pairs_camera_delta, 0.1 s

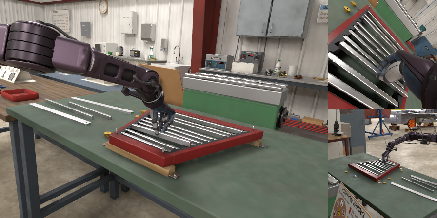R -15 71 737, -6 97 25, 59 -17 79, 7, tips 12 29 105, 20 49 105, 5 49 105, -9 35 47, -18 35 43. Base. Camera 335, 7 -96 -27

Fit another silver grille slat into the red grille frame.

position x=-4 y=+1 z=-4 rotation rx=+0.1 ry=+0.0 rz=+0.0 grip=-7 thumb thumb_x=+2 thumb_y=+16 thumb_z=-6 index index_x=-2 index_y=-7 index_z=-2 middle middle_x=+0 middle_y=-7 middle_z=-3 ring ring_x=+0 ring_y=+0 ring_z=+0 little little_x=+0 little_y=+0 little_z=+0 | base forward=+0 left=+0 turn_left=+0.0
